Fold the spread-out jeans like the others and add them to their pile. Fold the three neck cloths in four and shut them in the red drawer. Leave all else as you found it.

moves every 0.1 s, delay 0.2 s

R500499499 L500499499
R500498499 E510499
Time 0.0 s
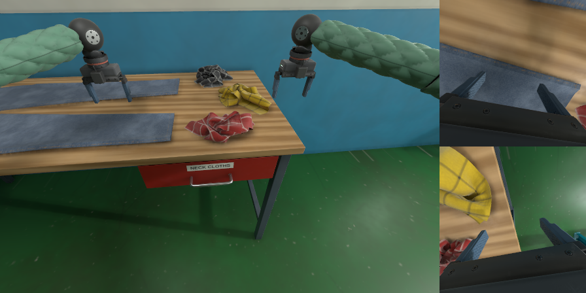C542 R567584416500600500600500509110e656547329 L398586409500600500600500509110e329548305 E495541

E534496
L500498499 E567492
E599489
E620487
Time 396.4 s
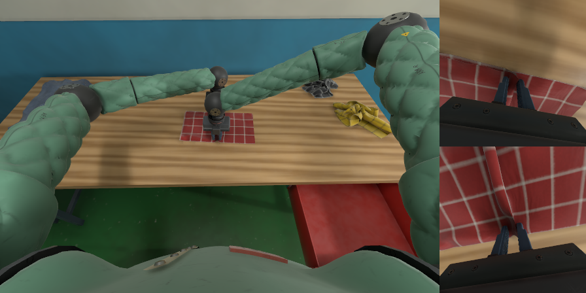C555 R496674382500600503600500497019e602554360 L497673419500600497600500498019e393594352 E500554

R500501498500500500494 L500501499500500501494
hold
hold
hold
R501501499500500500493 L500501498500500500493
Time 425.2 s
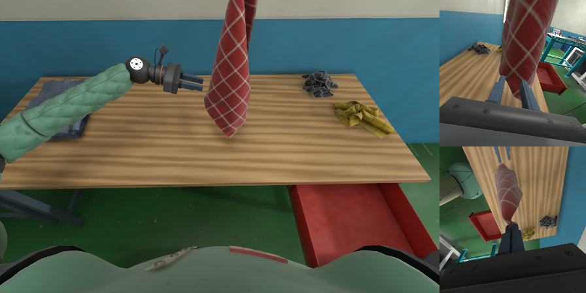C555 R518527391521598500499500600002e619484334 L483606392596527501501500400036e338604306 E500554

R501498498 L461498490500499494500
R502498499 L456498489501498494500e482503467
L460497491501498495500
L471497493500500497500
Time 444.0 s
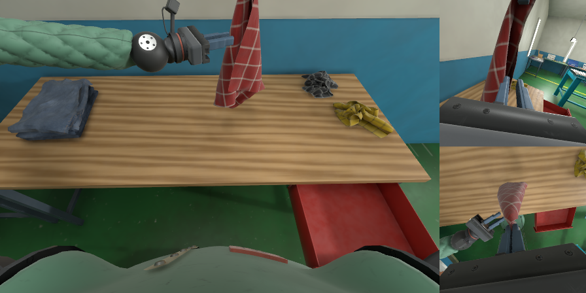C555 R518526391501599489600500510002e622472324 L507561383591504541541500409015e339535323 E500554

L518500505e517502517
L517501505
L517502504
L514504503
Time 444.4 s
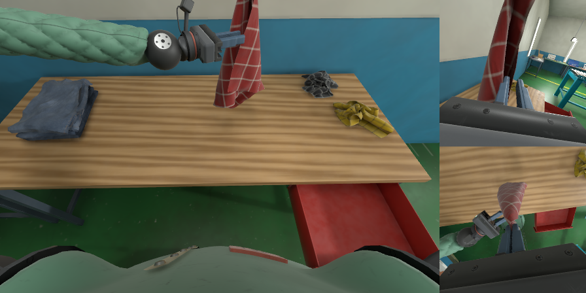C555 R518526391501599489600500510002e622472324 L515562385591504541541500409015e346531329 E500554

L510507501
L503510499
L498513498501500500497
L495518496
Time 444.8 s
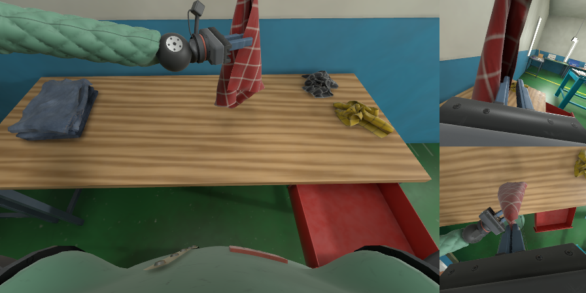C555 R518526390501599489600500510002e622472324 L520565387591504541541500409015e351532334 E500554

L493522495500500500500
L492524495
L493524495
L495523495
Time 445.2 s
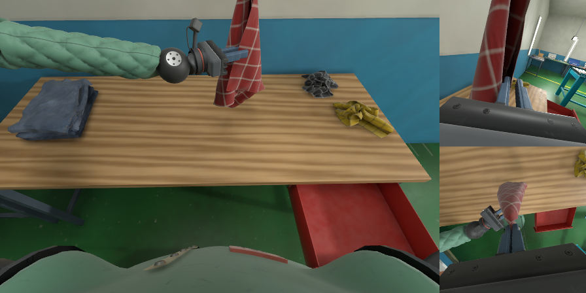C555 R518526390501599489600500510002e622472324 L518572386591504541541500409012e349539334 E500554

L495522495
L495522496
L495521496
L496520496
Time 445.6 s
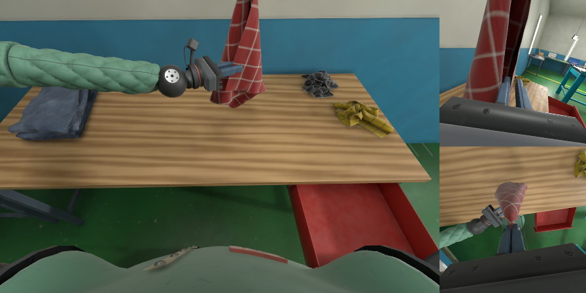C555 R518526390501599489600500510002e622472324 L515583385591504541541500409012e347550332 E500554

L497518496e497530495
L497516496
L497514496
L499510497
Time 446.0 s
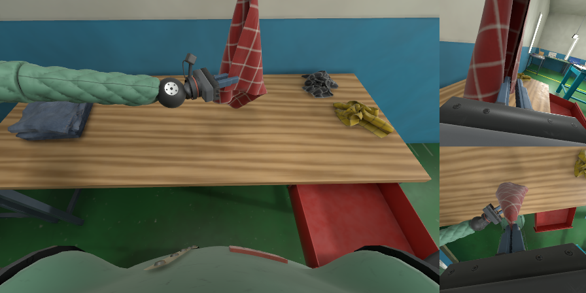C555 R518526391501599489600500510002e622472324 L512594384591504541541500409012e345559330 E500554

L500506498
L501502499
L501499499
hold
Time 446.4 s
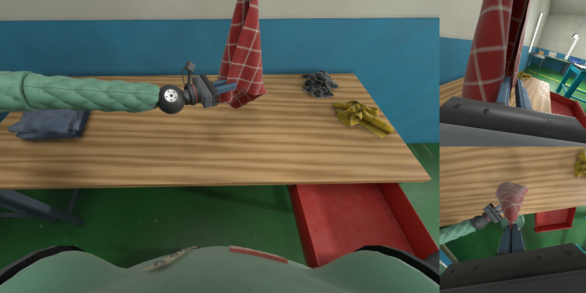C555 R518526391501599489600500510002e622472324 L511598383591504541541500409012e344565328 E500554

hold
hold
hold
hold
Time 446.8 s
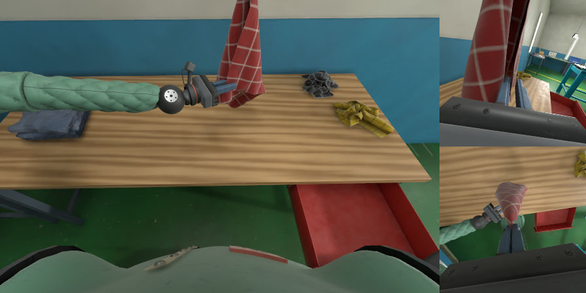C555 R518526391501599489600500510002e622472324 L511598383591504541541500409012e344565328 E500554

hold
hold
hold
hold
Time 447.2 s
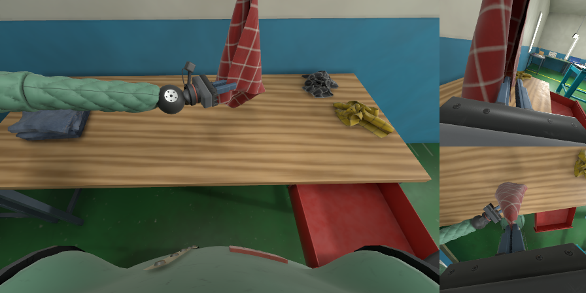C555 R518526391501599489600500510002e622472324 L511598383591504541541500409012e344565328 E500554

hold
E500492
E500469
E500440
E500420
E500421
E500443
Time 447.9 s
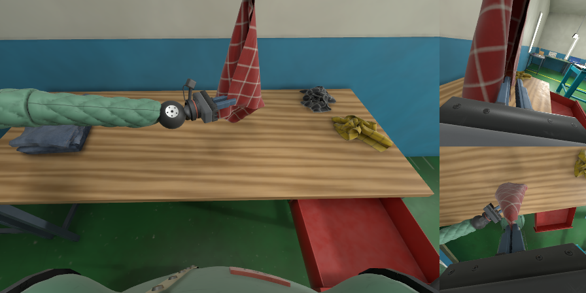C549 R518528389501599489600500510002e622474322 L511600382591504541541500409012e344567326 E500548

hold
hold
hold
hold
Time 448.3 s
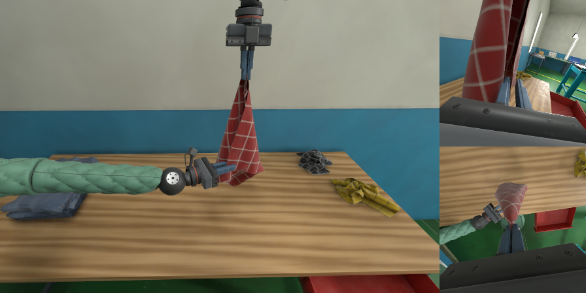C533 R518534386501599489600500509002e622480320 L511607379591504541541500409012e344573324 E500532

hold
hold
R501499498500499500500 L496499496
R501499498500498500500 L489500493
R501498498500497500500 L482501490
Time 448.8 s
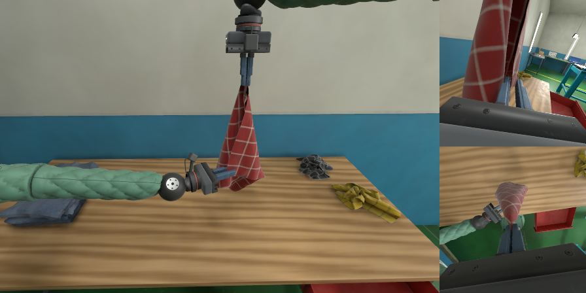C532 R518534386501599489600500510002e622481319 L511607379591504541541500409012e344574324 E500531

R501498499499496500500 L478502487500500500503
R501498499498492499500 L478502488
R501499498498488498500 L481502490
R501499498498485498500 L484503491
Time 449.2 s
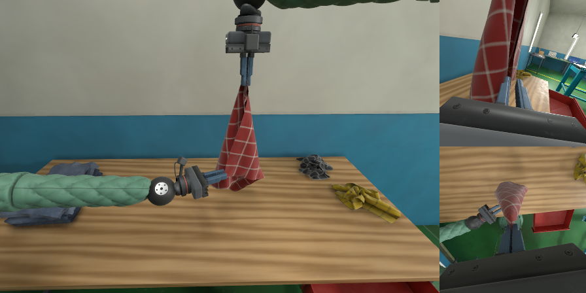C532 R518534386502599488599500516002e622481320 L502608375591504541541500409012e337576316 E500531

R502499499497483499500e490507512 L485503491
R502499499497482499500 L486503492
R502498498498483498500 L487502492
R502498498498483498500 L488503491
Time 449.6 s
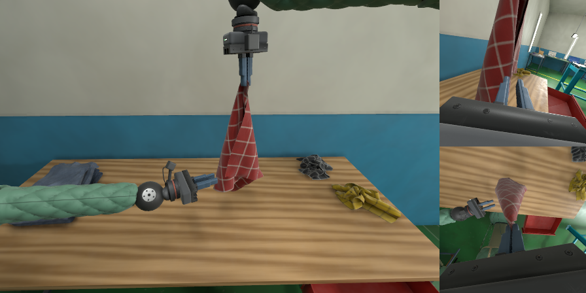C532 R518535386507599485592499538002e620483323 L495610372591504541541500409015e330581306 E500531

R501498498498482498500 L488503492500500500503
R501499499497482498500e489506511 L490502493
R501499499497483499500 L492502493500500500504
R501499499498483499500 L494501493
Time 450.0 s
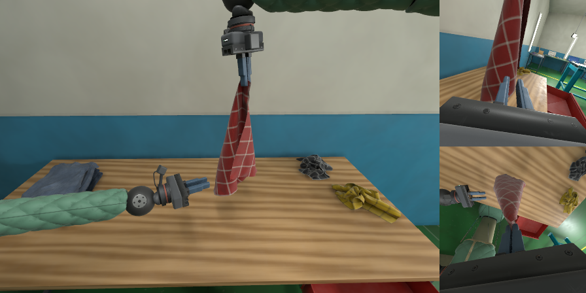C532 R518534386514598485579498562002e618485326 L488612369591504541541500409015e325586297 E500531

R502499499498482498500e489505510 L495501494e499530482
R502499499498482497500e486496505 L496501495e500525485
R501498498498482497500e484488500 L496501494e500513492
R501498498499483497500e483484496 L496500495e500503496
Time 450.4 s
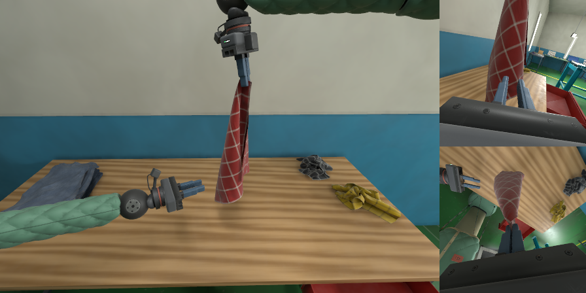C532 R518535387521597485560499580002e616487328 L484614367591504541541500409019e323594289 E500531

R501498499500483496500e484485496 L497501495500500500503e499498500
R502498499501482496500e486491500 L498501496
R503499499500483496500 L498501496
R503499499500483496500e489495501 L498500497
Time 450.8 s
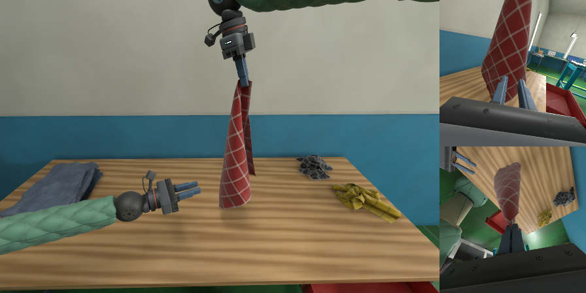C532 R518534387529595491536498593002e611479325 L481615366591504541541500409022e322596285 E500531

R502499500500482496500e486487496 L498501497
R500498498500482496500 L498500496
R500498497500483496500e492499503 L498500495
R501499498500483497500 L498500496
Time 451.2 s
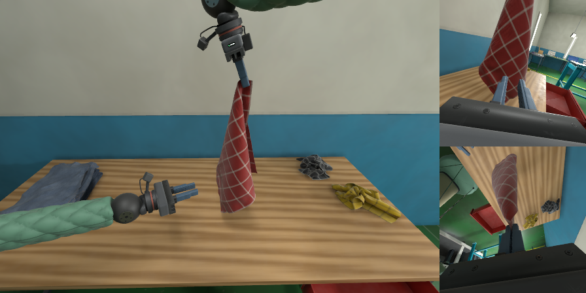C532 R519535387537593499510497599002e608475323 L479616366591504541541500409022e320591284 E500531

R502498499500483497500 L499500498
R502499499500483496500 L500500498
R502499499500483496500e496502505 L500500497
R501499498499482496500
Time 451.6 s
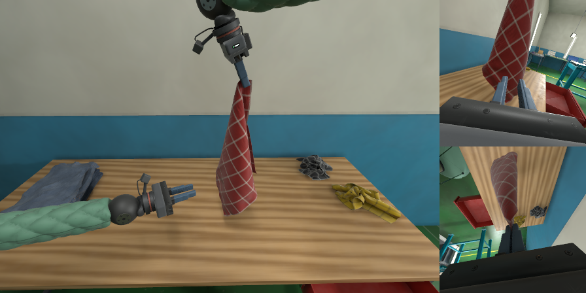C532 R519534387541591509484497599002e609474322 L477617365591504541541500409022e319588284 E500531

R500498497500482496500 L501499497
R501499498502483496500
R502498500504484496500e500501500 L502499498
R502499500505484496500 L502499498
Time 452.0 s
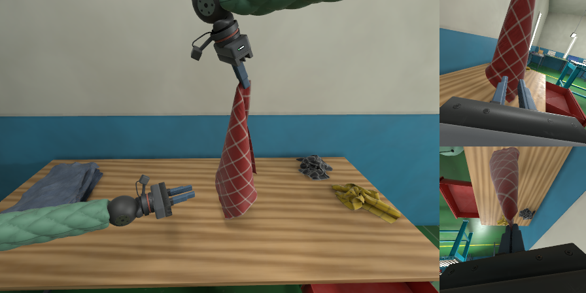C532 R518535387542588520458499591002e610474322 L476618365591504541541500409022e318587283 E500531

R501498499506483496500
R501498499506484496500
R502498499506484496500
R502499499505484496500e506502498 L501499499
